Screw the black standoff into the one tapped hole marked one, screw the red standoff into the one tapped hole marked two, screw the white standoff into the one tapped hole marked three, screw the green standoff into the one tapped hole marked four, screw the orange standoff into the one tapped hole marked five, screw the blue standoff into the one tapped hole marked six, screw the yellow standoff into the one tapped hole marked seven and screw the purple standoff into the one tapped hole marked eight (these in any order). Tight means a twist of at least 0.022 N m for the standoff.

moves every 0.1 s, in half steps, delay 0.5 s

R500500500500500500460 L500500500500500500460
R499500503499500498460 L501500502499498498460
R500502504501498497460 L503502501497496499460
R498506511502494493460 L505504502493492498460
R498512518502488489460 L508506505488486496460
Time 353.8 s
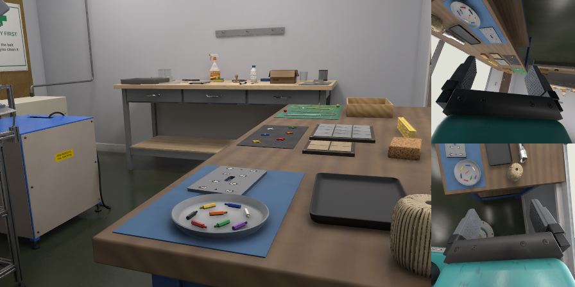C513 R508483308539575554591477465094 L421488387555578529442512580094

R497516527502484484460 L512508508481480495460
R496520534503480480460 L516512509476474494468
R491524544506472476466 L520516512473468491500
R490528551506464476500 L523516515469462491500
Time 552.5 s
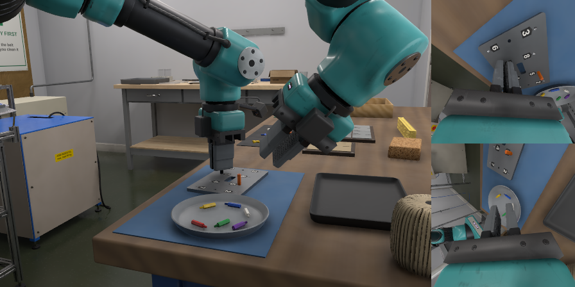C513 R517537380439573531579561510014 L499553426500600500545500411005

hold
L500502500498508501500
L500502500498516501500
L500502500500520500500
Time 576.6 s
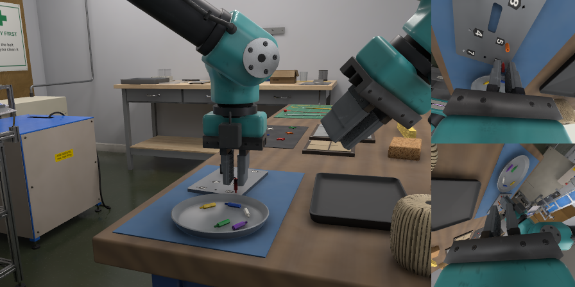C513 R534526362439573531422451462014 L505551399500600500599500484012

L500500500502406499500
L500500500502406499500
L500500500500418500500
L500500500500438500500
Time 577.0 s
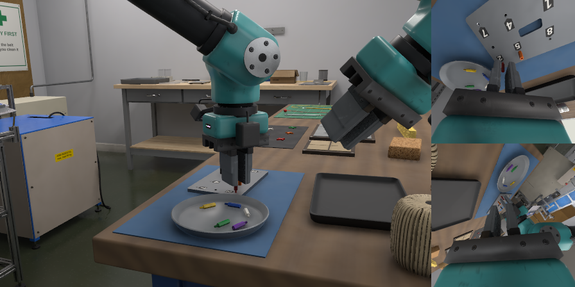C513 R534526362439573531422451462014 L505551399500600500589500546012

L500500500500464500500
L500500500500484500500
hold
hold
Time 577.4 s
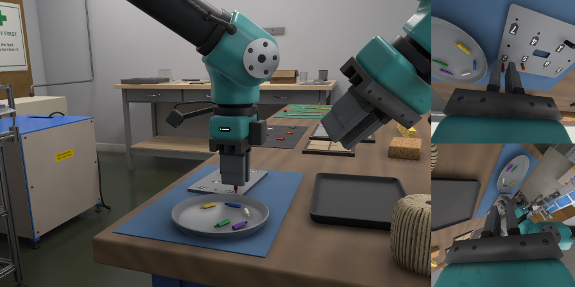C513 R534526362439573531422451462014 L505551399500600501528499596012

hold
hold
hold
L500500500500504500496
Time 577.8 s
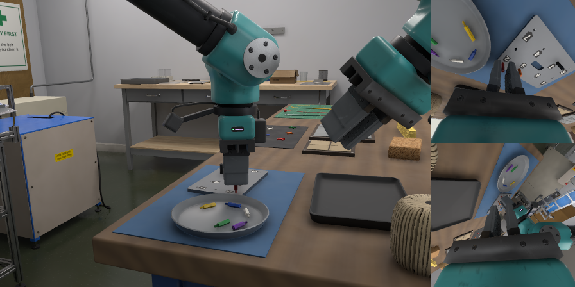C513 R534526362439573531422451462014 L505551399500600500497500600012

L500500500500520500500
L500500500500542500500
L500500500500570500500
L500500500500592500500
L500502500500602500500
L500500500500604500497
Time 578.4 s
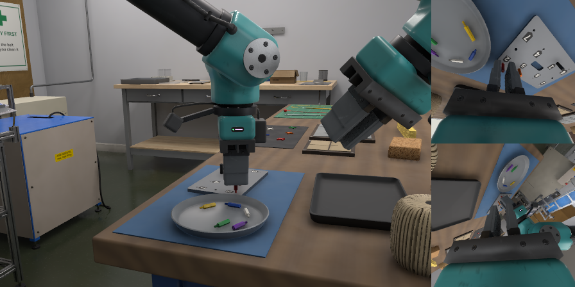C513 R534526362439573531422451462014 L505551399500600500498500600012

L500500500498604501497
L500500500498604501500
L500500500500606500500
L500500500500602500504
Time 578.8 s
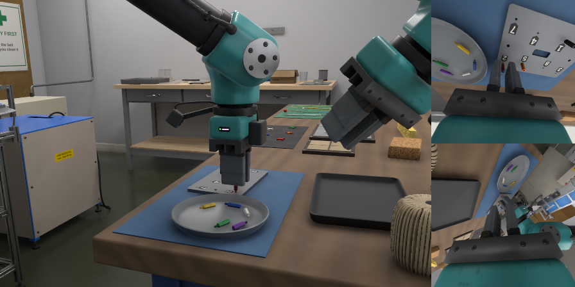C513 R534526362439573531422451462014 L505551399500600500546499589010

L500500500500604500500
L500500500500606500500
L500500500500606500500
L500500500500606500500
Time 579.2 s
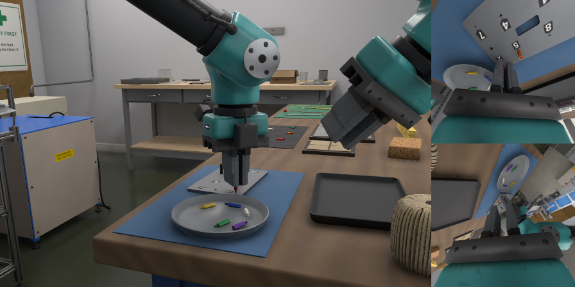C513 R534526362439573531422451462014 L505551399500600500596500529005

L500500500500606500500
L500500500501606502500
L500500500501606502500
L500500500500604500500
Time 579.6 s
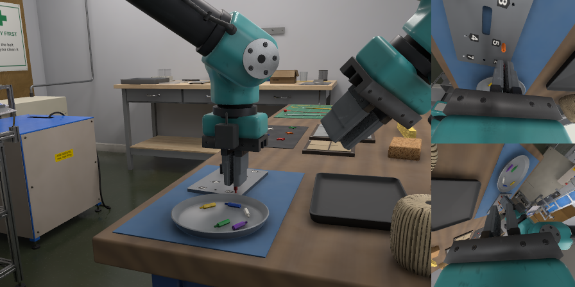C513 R534526362439573531422451462014 L505551399500600500588500453005

L501500502500606500500
L501500502500602500500
L500500500500604500500
L500500500500606500500
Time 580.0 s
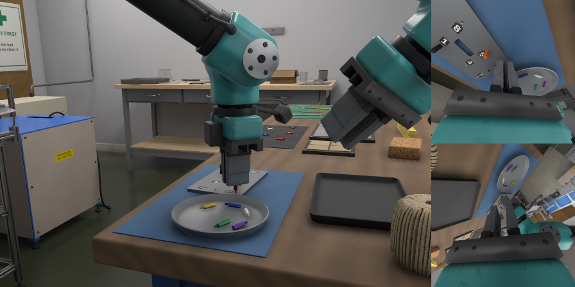C513 R534526362439573531422451462014 L505551399500600500527500404005

L500500500500606500500
L500500500500604500500
L500500500500604500500
L500500500500606500500
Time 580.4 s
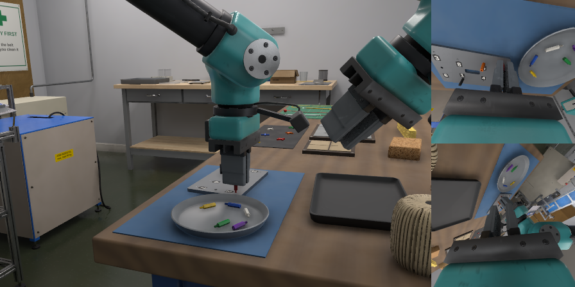C513 R534526362439573531422451462014 L505551399500600500451500413005

L500500500500604500500
L500500500500606500500
L500500500500604500500
L500500500500586500500
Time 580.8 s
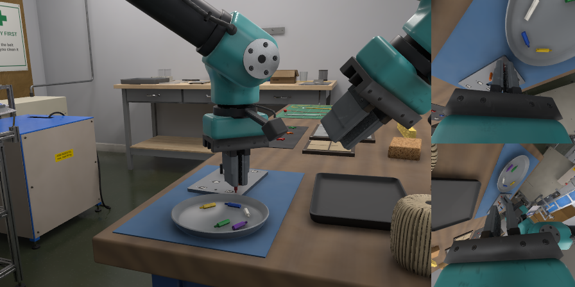C513 R534526362439573531422451462014 L505551399500600500403500475005

L500500500500562500500
L500500500500536500500
hold
L500500500500502500500
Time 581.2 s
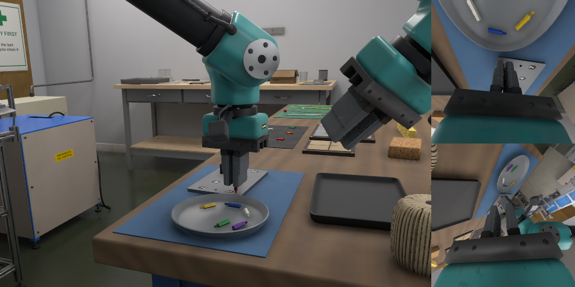C513 R534526362439573531422451462014 L505551399500600500415500552005

hold
L500500500500500500510
L500500500500486500507
L500500500500466500500
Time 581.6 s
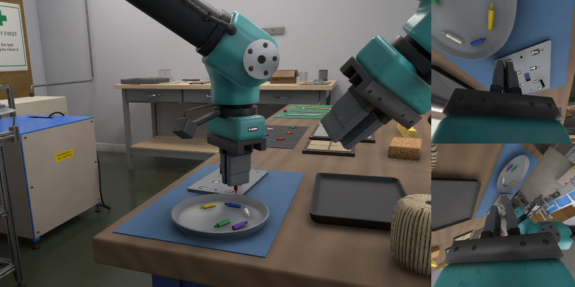C513 R534526362439573531422451462014 L505551399500600501450500587005

L500500500500438500500
L500500500500412500500
L500500500500398500500
L500500500500394500500
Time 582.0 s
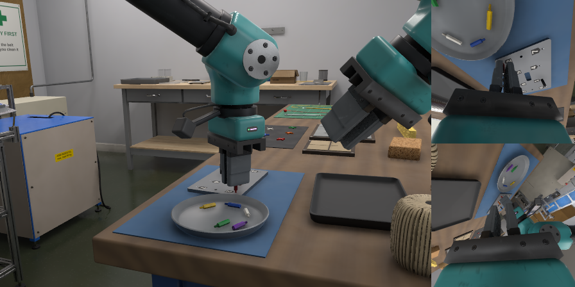C513 R534526362439573531422451462014 L505551399500600501450500587011

L500500500500394500500
L500500500500394500500
L500500500500396500500
L500500500500394500500
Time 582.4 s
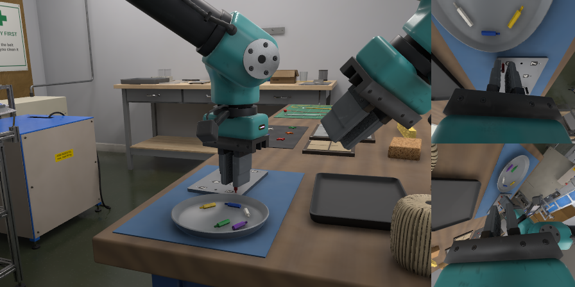C513 R534526362439573531422451462014 L505551399500600500413500549012

L500500500500394500500
L500500500500396500500
L500500500501396502500
L500500500501394502500
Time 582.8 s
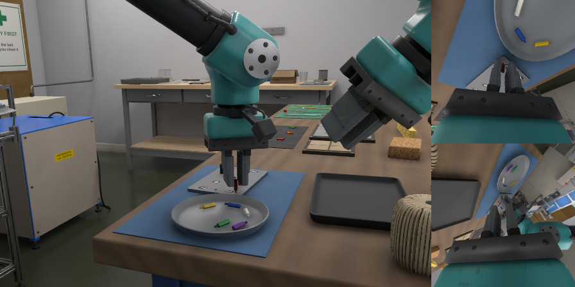C513 R534526362439573531422451462014 L505551399500600500402500482012

L502500499502396499500
L500500500502394499500
L500500500500396500500
L500500500500396500500
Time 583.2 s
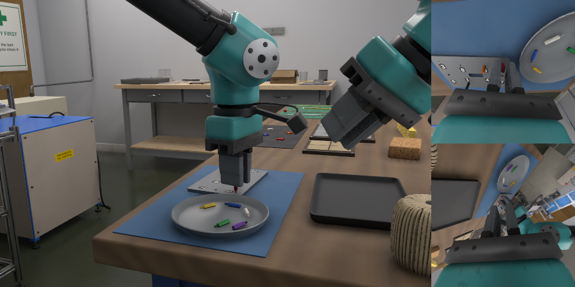C513 R534526362439573531422451462014 L505551399500600500453500411012

L500500500500394500500
L500500500500394500500
L500500500500394500500
L500500500500394500500
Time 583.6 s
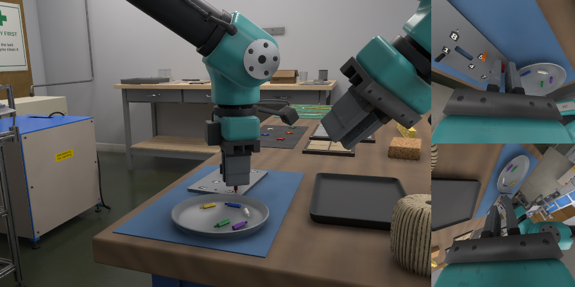C513 R534526362439573531422451462014 L505551399500600501530501405012

L500500500502398499500
L500500500502396499500
L500500500500394500500
L500500500500394500500
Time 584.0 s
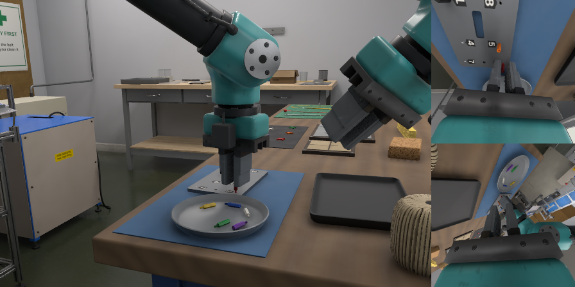C513 R534526362439573531422451462014 L505551399500600500590500456012

L500500500500394500500
L500500500502396499500
L500500500502394499500
L500500500500406500500
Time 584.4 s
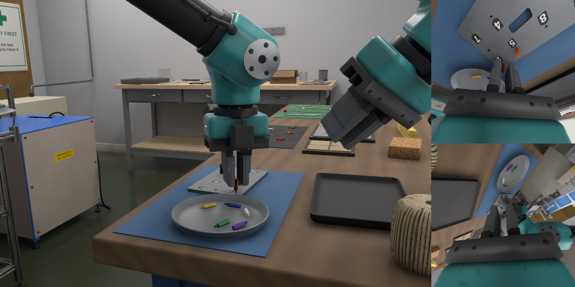C513 R534526362439573531422451462014 L505551399500600500595500533012

L500500500500430500500
L500500500500464500497
L500500500500508500497
L500500500500548500497
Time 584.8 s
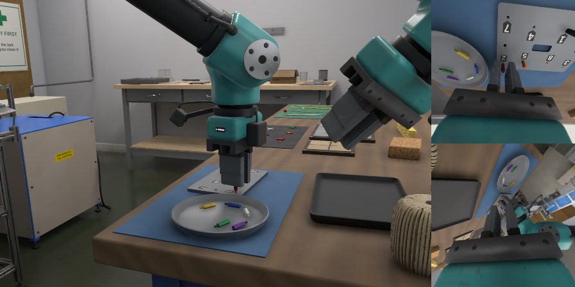C513 R534526362439573531422451462014 L505551399500600501542499591012

L500500500500580500500
L500500500500598500500
L500500500500604500500
L500500500498606501497
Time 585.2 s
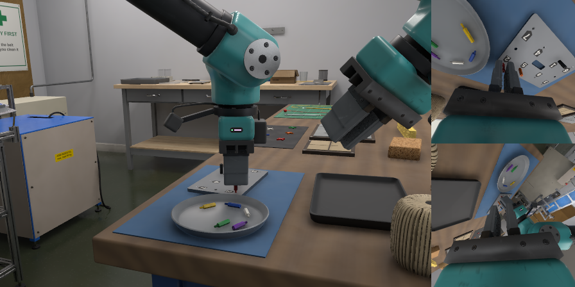C513 R534526362439573531422451462014 L505551399500600500503500600008

L500500500498604501500
L500500500500606500500
L500500500500606500504
L500500500500606500500
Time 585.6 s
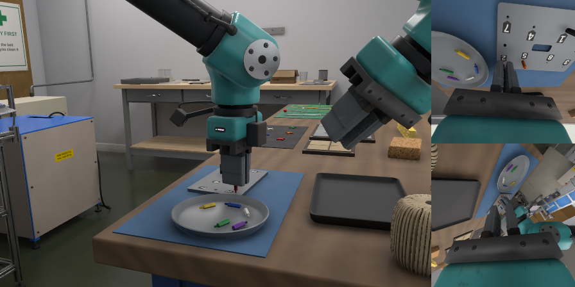C513 R534526362439573531422451462014 L505551399500600501561500580005

L500500500500604500500
L500500500498604501500
L500500500498606501500
L500500500500606500500
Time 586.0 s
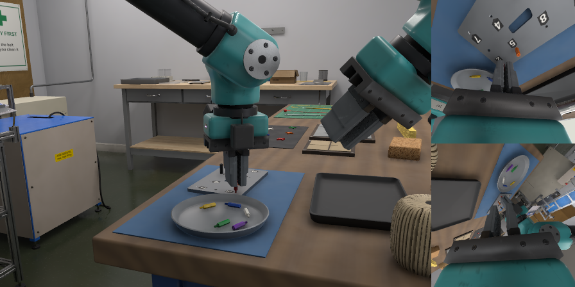C513 R534526362439573531422451462014 L505551399500600501599500512004

L500500500500606500500
L500500500500604500500
L500500500500604500500
L500500500500606500500
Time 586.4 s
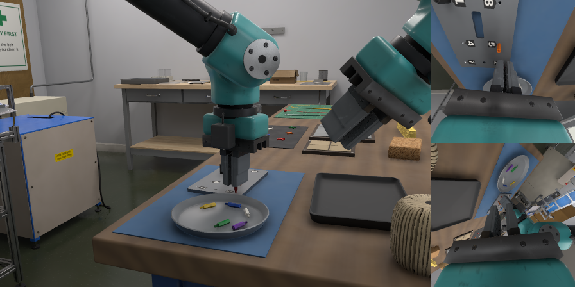C513 R534526362439573531422451462014 L505551399500600500578500438004

L500500500500604500500
L500500500500604500500
L500500500500606500500
L500500500500606500500
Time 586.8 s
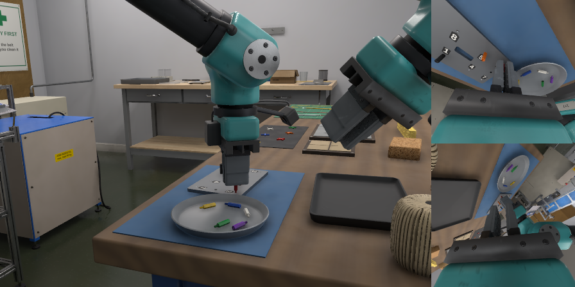C513 R534526362439573531422451462014 L505551399500600500510500400004

L500500500500606500500
L500500500500606500500
L500500500500604500500
L500500500500606500500
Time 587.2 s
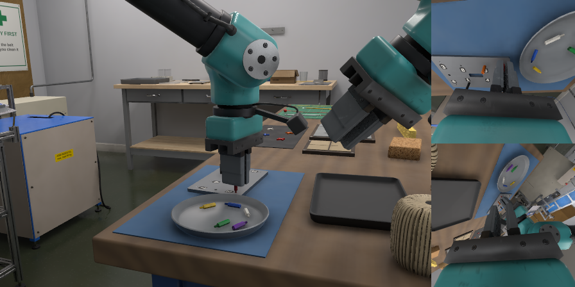C513 R534526362439573531422451462014 L505551399500600500444501417004

L500500500500604500500
L500500500500606500500
L500500500501598502500
L500500500501576502500
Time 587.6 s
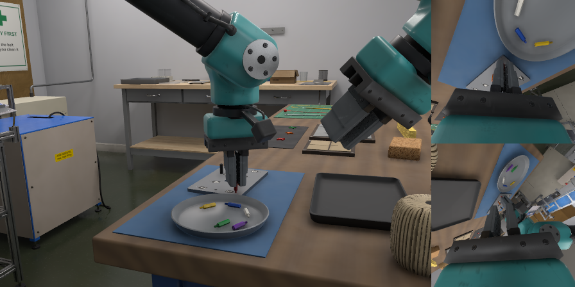C513 R534526362439573531422451462014 L505551399500600500400500493004

L500500500498550501500
L500500500498526501500
L500500500500508500500
hold
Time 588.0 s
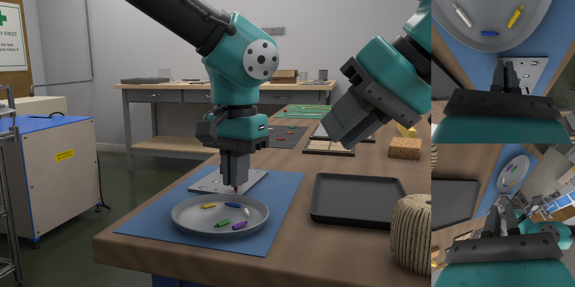C513 R534526362439573531422451462014 L505551399500600500425500566004

hold
L500500500500480500510
L500500500500458500508
L500500500500430500500
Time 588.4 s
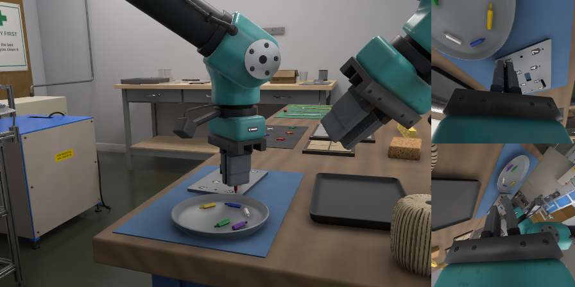C513 R534526362439573531422451462014 L505551399500600500450500587004

L500500500500408500500
L500500500502398499500
L500500500502394499500
L500500500500394500500
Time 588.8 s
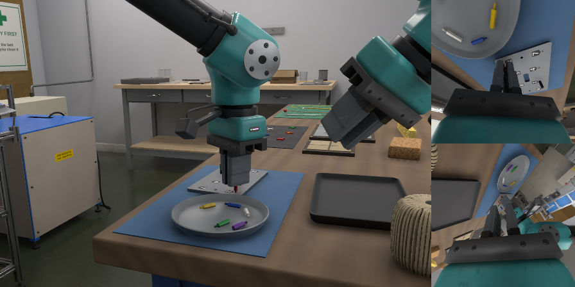C513 R534526362439573531422451462014 L505551399500600500441500581010

L500500500500394500500
L500500500500396500500
L500500500500396500500
L500500500500396500500
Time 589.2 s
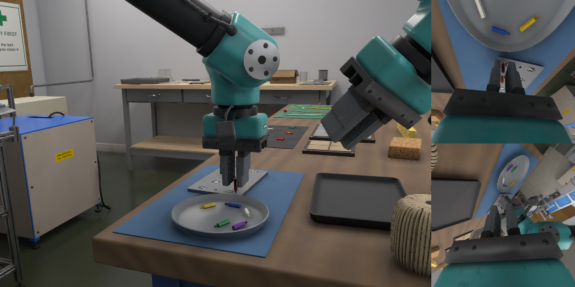C513 R534526362439573531422451462014 L505551399500600501403500525012

L500500500500396500500
L500500500500396500500
L500500500500394500500
L500500500500394500500
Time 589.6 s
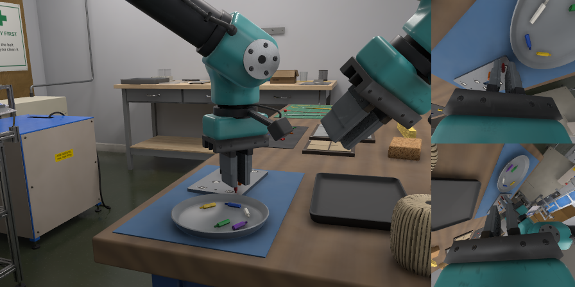C513 R534526362439573531422451462014 L505551399500600500410500456012

L500500500500394500500
L500500500500394500500
L500500500500396500500
L500500500500398500500
